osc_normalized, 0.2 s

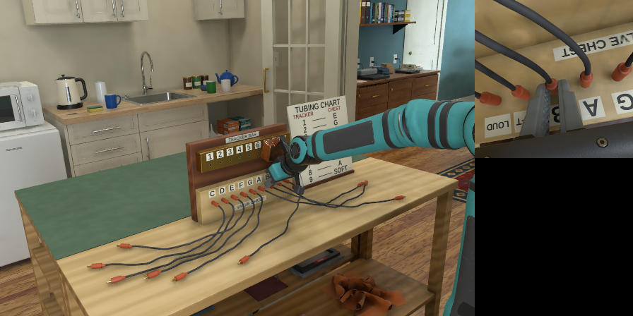R 338 -608 75, 35 -66 -67, 88 47 0, 11. Base. Camera 610 638 568, -13 -95 -30, -99 14 -4

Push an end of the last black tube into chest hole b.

[0.004, 0.002, 0.001, 0.005, 0.003, 0.002, 0.52, 0.000, 0.000, 0.000]
